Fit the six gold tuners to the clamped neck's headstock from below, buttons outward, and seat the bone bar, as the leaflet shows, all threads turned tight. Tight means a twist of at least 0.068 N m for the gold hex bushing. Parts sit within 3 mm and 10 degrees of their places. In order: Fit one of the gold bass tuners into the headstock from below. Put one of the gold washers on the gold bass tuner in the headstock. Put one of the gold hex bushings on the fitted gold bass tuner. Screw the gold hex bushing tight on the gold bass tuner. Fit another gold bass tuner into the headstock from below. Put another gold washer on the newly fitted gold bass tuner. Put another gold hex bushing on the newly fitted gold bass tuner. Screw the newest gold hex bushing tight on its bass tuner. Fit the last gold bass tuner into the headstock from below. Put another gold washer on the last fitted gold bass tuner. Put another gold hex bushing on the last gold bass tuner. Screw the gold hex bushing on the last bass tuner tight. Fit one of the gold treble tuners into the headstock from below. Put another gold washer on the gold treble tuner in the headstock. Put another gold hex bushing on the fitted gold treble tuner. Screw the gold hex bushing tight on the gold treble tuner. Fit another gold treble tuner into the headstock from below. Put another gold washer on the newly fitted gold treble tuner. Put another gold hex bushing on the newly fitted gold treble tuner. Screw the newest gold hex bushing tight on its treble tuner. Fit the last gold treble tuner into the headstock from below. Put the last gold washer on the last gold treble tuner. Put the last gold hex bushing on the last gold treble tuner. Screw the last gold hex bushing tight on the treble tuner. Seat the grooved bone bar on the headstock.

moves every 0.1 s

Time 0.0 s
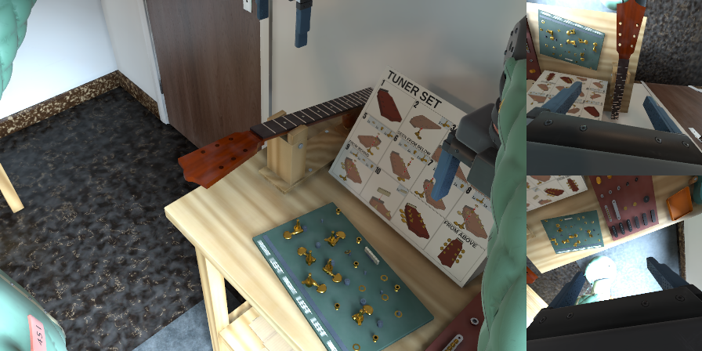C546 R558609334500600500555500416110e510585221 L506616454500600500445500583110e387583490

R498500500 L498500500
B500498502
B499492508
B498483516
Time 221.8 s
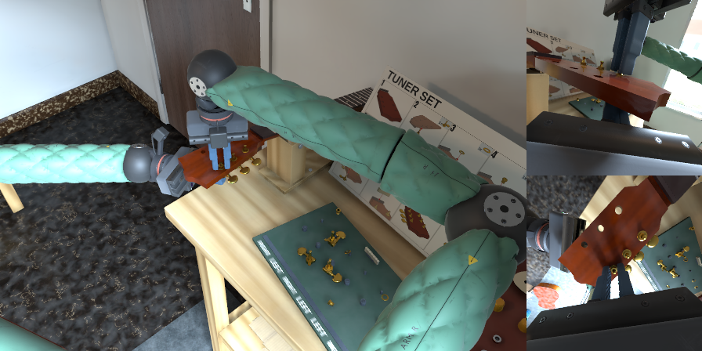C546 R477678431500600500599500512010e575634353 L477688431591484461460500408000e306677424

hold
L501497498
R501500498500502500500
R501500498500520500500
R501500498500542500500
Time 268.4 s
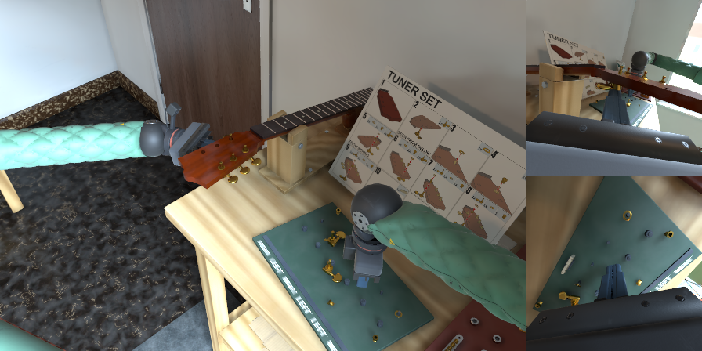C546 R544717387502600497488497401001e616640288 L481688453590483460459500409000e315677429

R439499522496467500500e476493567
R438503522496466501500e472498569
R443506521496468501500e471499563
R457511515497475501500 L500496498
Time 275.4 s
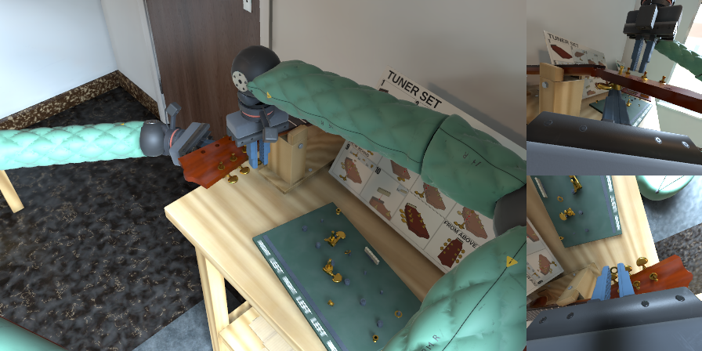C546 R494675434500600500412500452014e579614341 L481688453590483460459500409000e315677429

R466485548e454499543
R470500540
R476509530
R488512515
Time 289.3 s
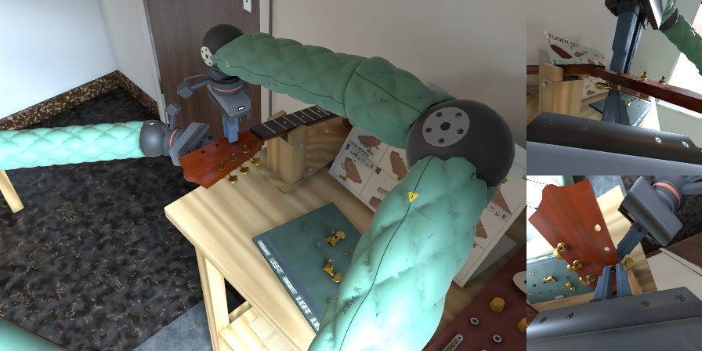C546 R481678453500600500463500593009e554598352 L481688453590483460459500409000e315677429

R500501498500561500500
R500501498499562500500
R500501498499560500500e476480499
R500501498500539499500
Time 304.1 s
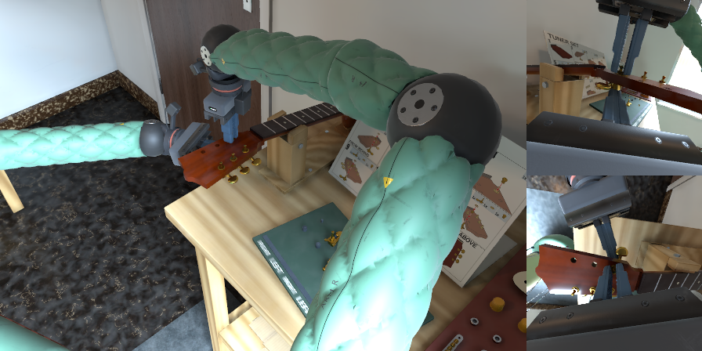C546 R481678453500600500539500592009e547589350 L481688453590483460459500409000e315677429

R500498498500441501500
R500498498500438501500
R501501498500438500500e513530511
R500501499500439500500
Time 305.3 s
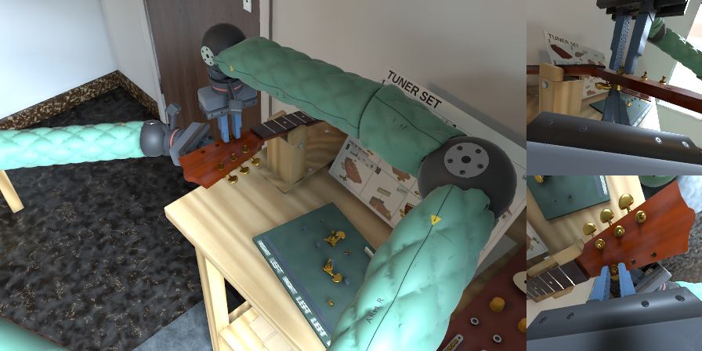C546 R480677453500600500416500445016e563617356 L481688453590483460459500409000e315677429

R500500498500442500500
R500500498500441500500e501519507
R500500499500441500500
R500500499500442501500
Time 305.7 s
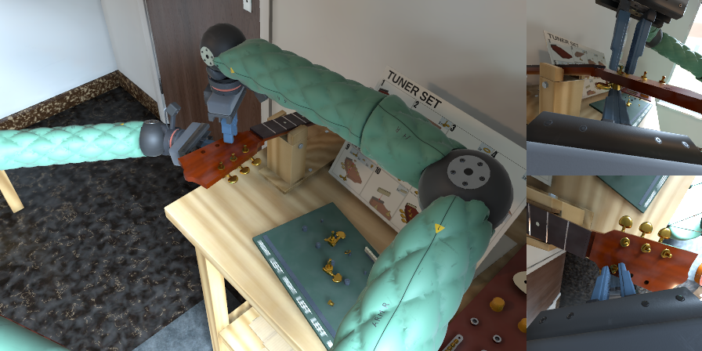C546 R480677453500600500484500401016e564624358 L481688453590483460459500409000e315677429

R501501498500442501500e500516506
R501500498500443500500
R500499498501443500500
R500500498500443500500 L501497498
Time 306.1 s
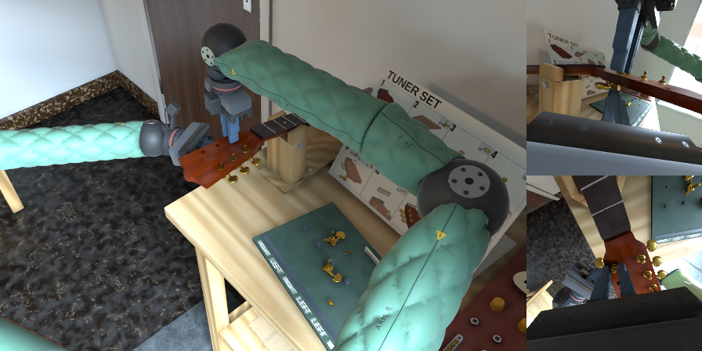C546 R480677453500600500562500422016e566629359 L481688453590483460459500409000e315677429

R501500498500442500500
R500500498500441500500e498514506
R500501499500449500500
R500500499500470500500
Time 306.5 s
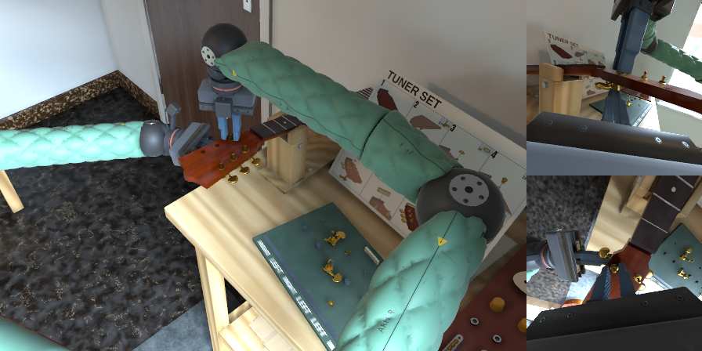C546 R480677453500600500599500490016e566634360 L481688453590483460459500409000e315677429

R500501498500489500500
hold
hold
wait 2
R501500499
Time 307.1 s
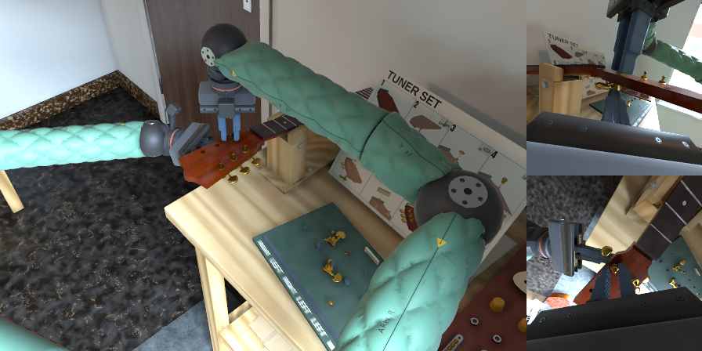C546 R480678453500600500600500500016e566635360 L481688453590483460459500409000e315677429

hold
L500496499
hold
hold
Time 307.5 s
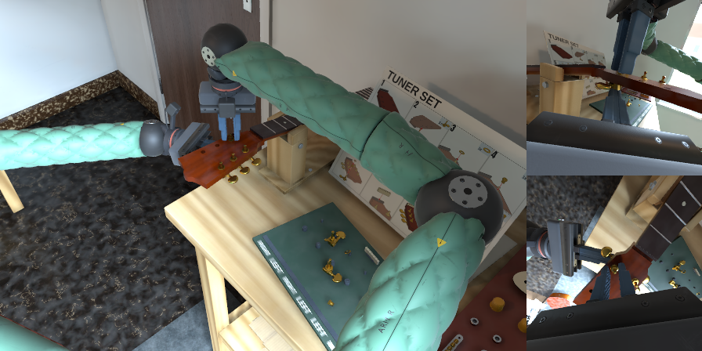C546 R480678453500600500600500499016e566635361 L481688453590483460459500409000e315677429

R501500498500500500484
hold
hold
L501497498
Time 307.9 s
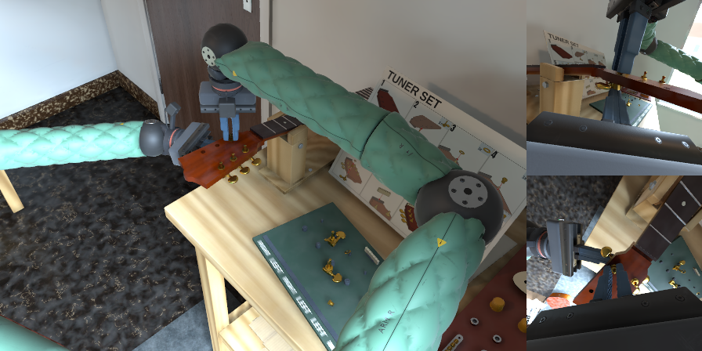C546 R481678453500600500600500499010e566635360 L481688453590483460459500409000e315677429

hold
R500500498501516500500
R500500498500539500500
R500500498500554500500e495491501
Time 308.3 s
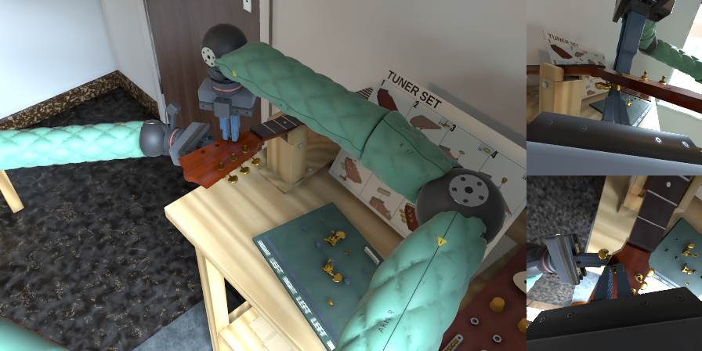C546 R481678453500600500594500465009e566634360 L481688453590483460459500409000e315677429

R500500498500558500500
R500500498500558500500
R500500498500557500500
R500500498500557500500e495490500 L501496498
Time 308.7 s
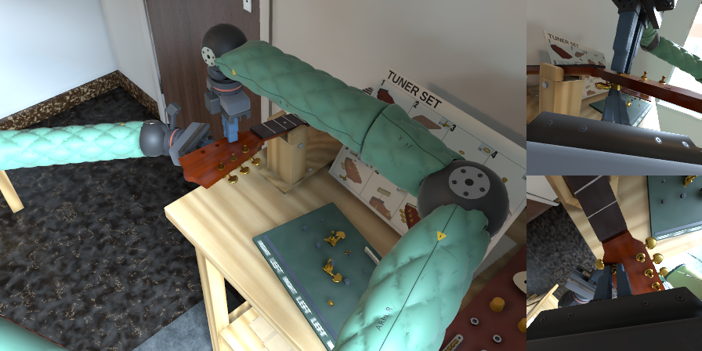C546 R480678453500600500537500407009e566629359 L481688453590483460459500409000e315677429

R500500498500558500500
R500500498500558500500
R500500498500558500500e493486500
R500500498500558500500
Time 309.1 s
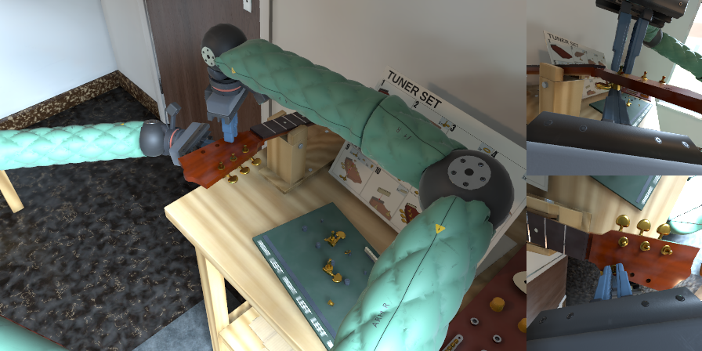C546 R480678453500600500456500410009e564623358 L481688453590483460459500409000e315677429

R500501498500559500500
R500501498500557499500 L501497498
R500501498500557500500e491487501
R500501498500558500500
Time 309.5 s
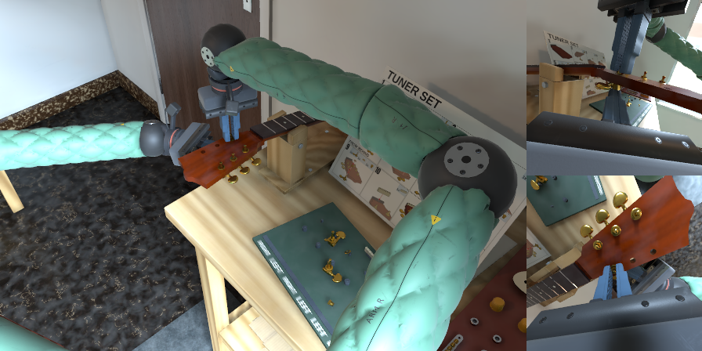C546 R481678453500600500404500472009e562616356 L481688453590483460459500409000e315677429

R500501498500557500500
R500501498499558500500e488484500
R500501498499559500500
R500501498500561500500
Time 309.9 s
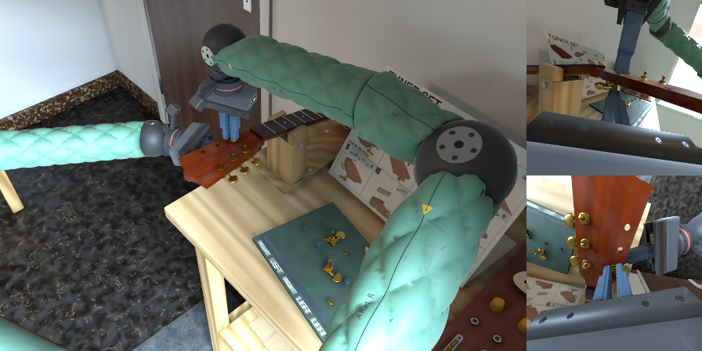C546 R480678453500600500415500552009e559607354 L481688453590483460459500409000e315677429

R500501498500561499500
R500501498500560500500
R500501498500561500500e483480499 L500496499
R500501498500561500500
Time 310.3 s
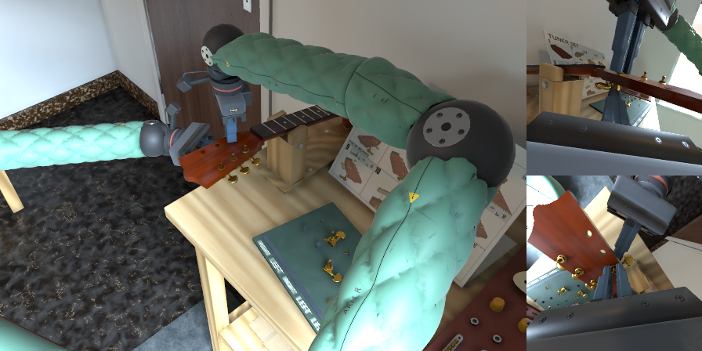C546 R481678453500600500475500597009e554598352 L481688453590483460459500409000e315677429

R500501498500561500500
R500501498500558500500
R500501498499539500500
R500501498499517500500 L501497498
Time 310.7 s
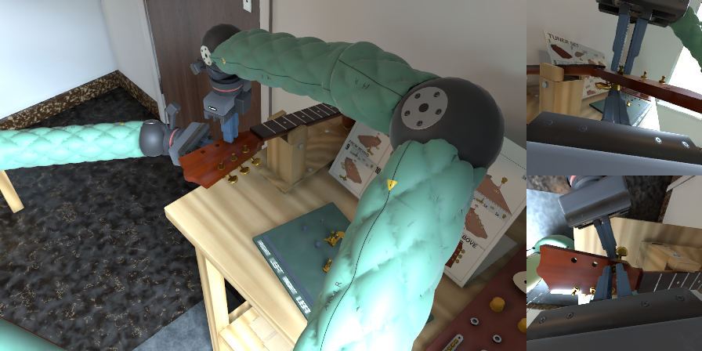C546 R481678453500600500550500587009e548590350 L481688453590483460459500409000e315677429

R500501498500503500500
hold
R500501498500496500510
R500501498500477500507
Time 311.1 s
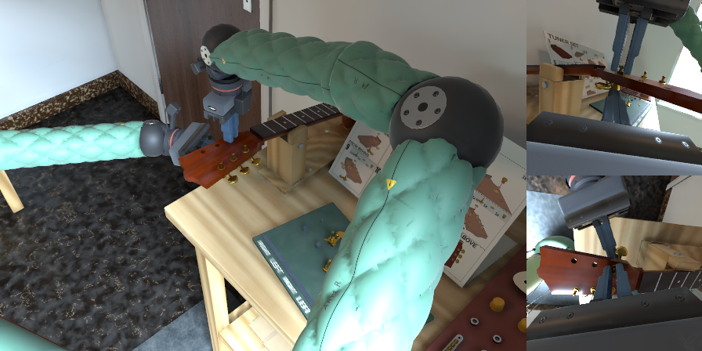C546 R481678453500600500550500587009e547589350 L481688453590483460459500409000e315677429

R500501498500455500500
R501500499500442501500
R501499499500440500500e514528510
R501500498500439500500
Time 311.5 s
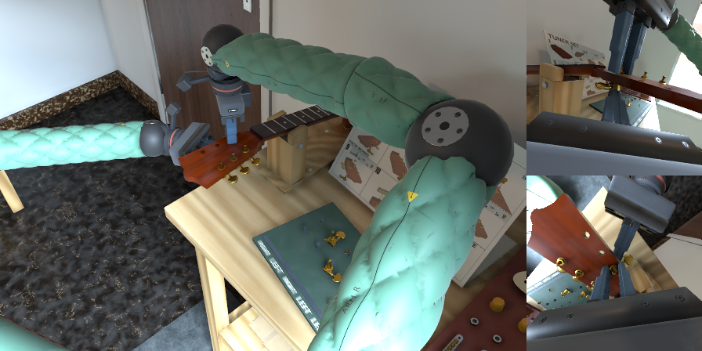C546 R481678453500600500479500598016e554598352 L481688453590483460459500409000e315677429

R500499498500439500500 L500496498
R501500498500438501500e510528510
R500500498500440501500
R500500498501439500500
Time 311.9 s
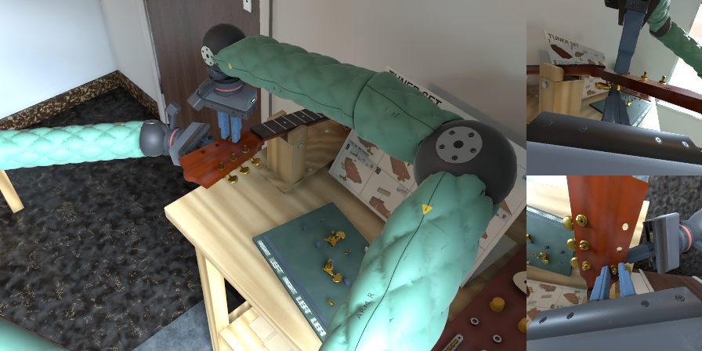C546 R480678453500600499407500537016e559608354 L481688453590483460459500409000e315677429

R500500498501441500500
R501500498500442500500e504521508
R500500499500443500500
R500500499500442500500 L501497498
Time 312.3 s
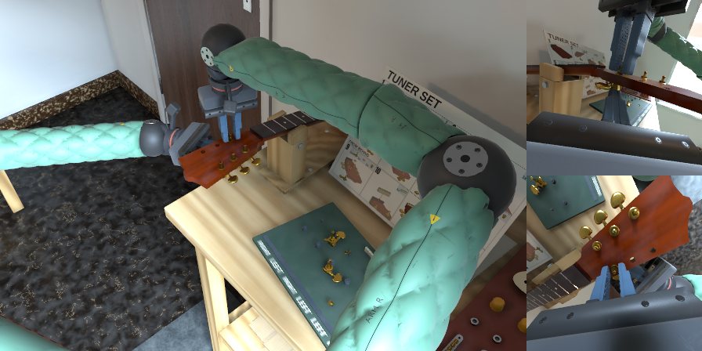C546 R480678453501600500410500457016e562615356 L481688453590483460459500409000e315677429

R500501498500442501500
R501501498500441501500e502520507
R500500498500442500500
R500499498501443500500
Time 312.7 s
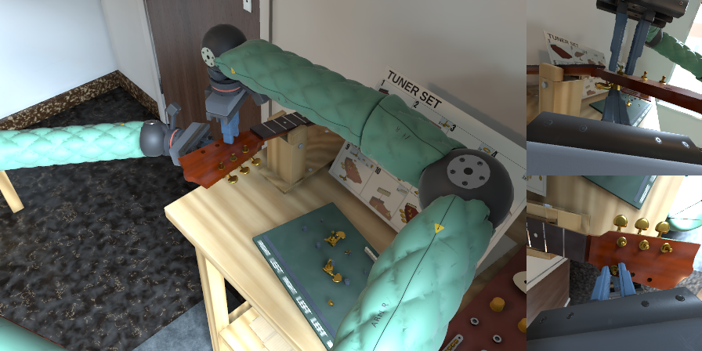C546 R480678453500600500472500404016e564622358 L481688453590483460459500409000e315677429

R500500499500442500500
R501501499500442500500
R500500498500442500500e499515506
R501500498500443500500
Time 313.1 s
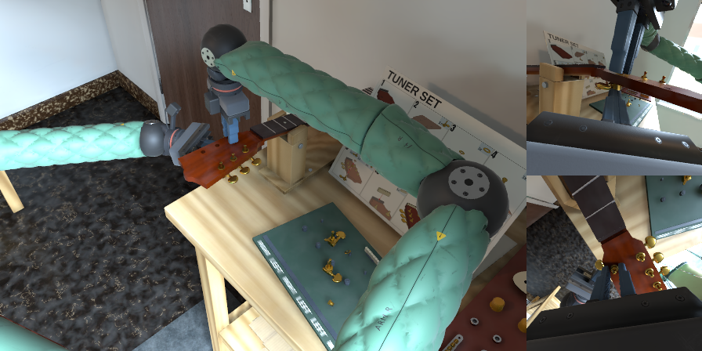C546 R481678453500600500552500415016e566629359 L481688453590483460459500409000e315678429

R501500498500443500500
R500500499500442501500e499516506
R500500499500442500500
R500500498500448500500
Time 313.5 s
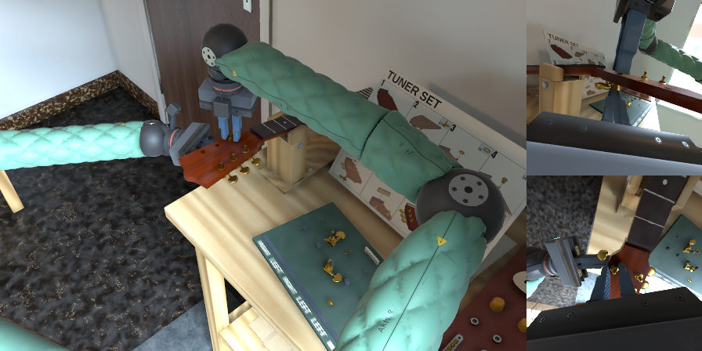C546 R481678453500600500598500480016e566634360 L481688453590483460459500409000e315677429

R500501498500467500500 L500496498
R501500498500487500500
hold
R500499498
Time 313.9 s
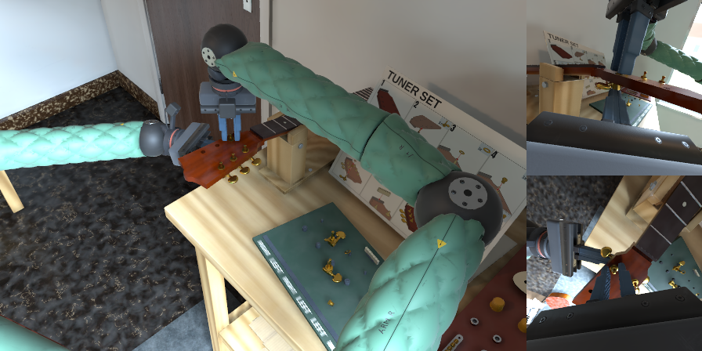C546 R481678453500600500600500500016e566636361 L481688453590483460459500409000e315677429

R500500498500501500484
hold
L501497499
hold
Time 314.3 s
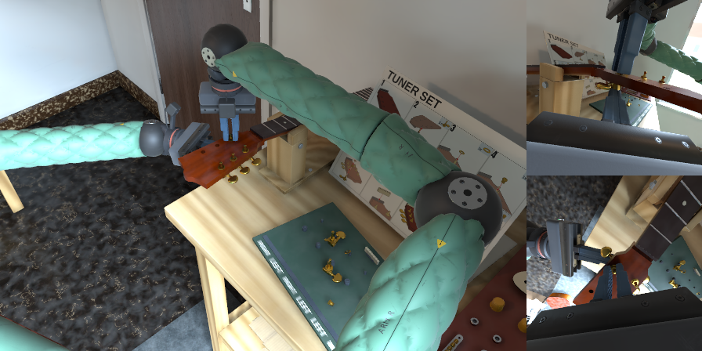C546 R480678453500600500600500499009e566636361 L481688453590483460459500409000e315677429

R500500499501505500500
R500500499501525500500e497496501
R500500499500546500500
R501500499500556500500
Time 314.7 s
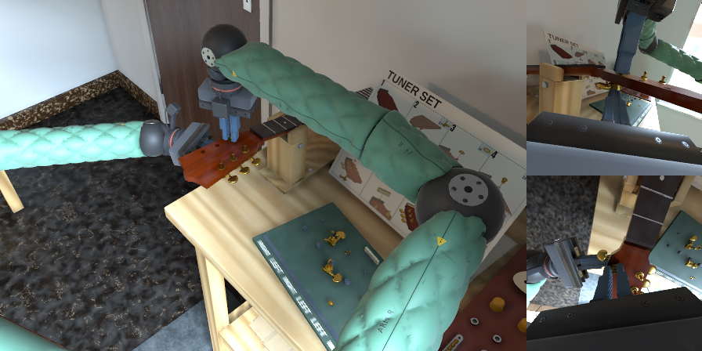C546 R480678453500600500590500457009e566633360 L481688453590483460459500409000e315677429

R501500499500558500500
R501500498501559500500e496490500 L501497498
R501500498500559499500
R501500498500559500500e494487500
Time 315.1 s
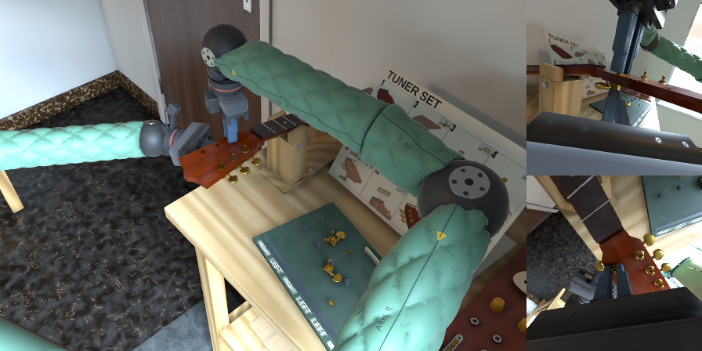C546 R480678453500600500528500404009e566629359 L481688453590483460459500409000e315677429

R501500498500558500500
R501500498500559500500
R501500498500558499500 L501496498
R500500498500559499500e492485500
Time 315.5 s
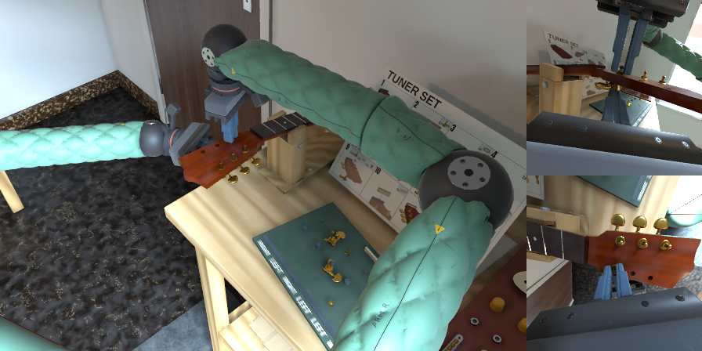C546 R480678453500600500448500415009e565623358 L481688453590483460459500409000e315678429

R500500498500559499500
R500500498500558500500
R501500498500558500500
R501500498500558500500e490485500
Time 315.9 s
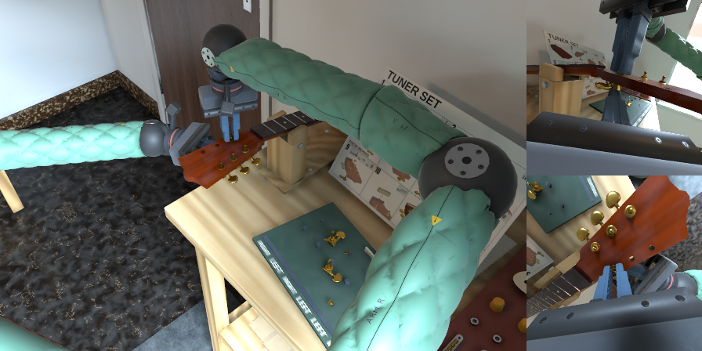C546 R480678453500600500402500481009e563616356 L481688453590483460459500409000e315677429

R500500498500556499500
R500500498500545499500 L500497498
R500500498500534500500
R500500498500527500500
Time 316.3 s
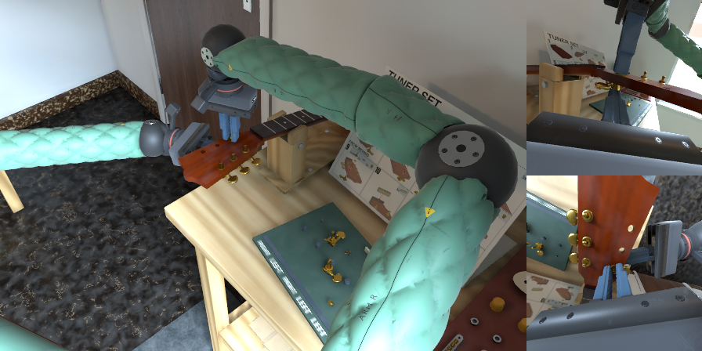C546 R481678453500600500409500541009e560610355 L481688453590483460459500409000e315677429

R500500498500525500500
R500500498500518500500
R500500498500512500500 L501497499
R500500498500509500500 Le505498503
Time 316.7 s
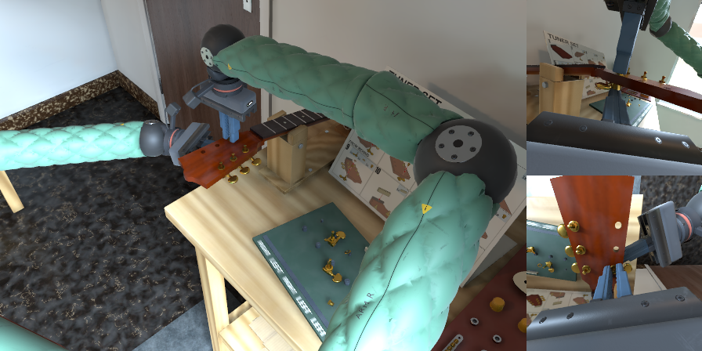C546 R481678453500600500421500561009e559607354 L481688453590483460459500409000e315678429

R500500498500509500500
R500500498500508500500e495499503
R500500498500508500500
R500500498500509500500
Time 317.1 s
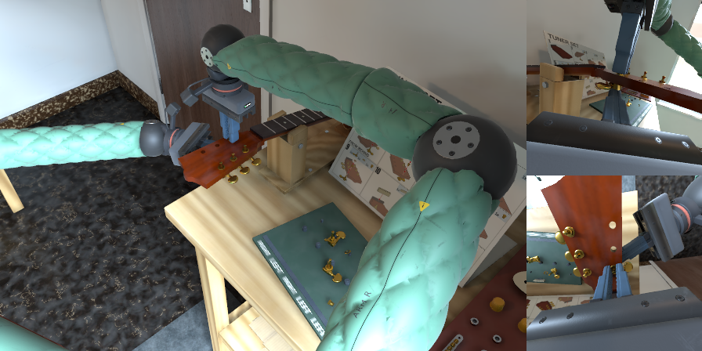C546 R481678453500600500429500570009e558605354 L481688453590483460459500409000e315676429

R500500498500509500500 L501496498
R500500498500509500500
R500500498500509500500
R500500498500508500500
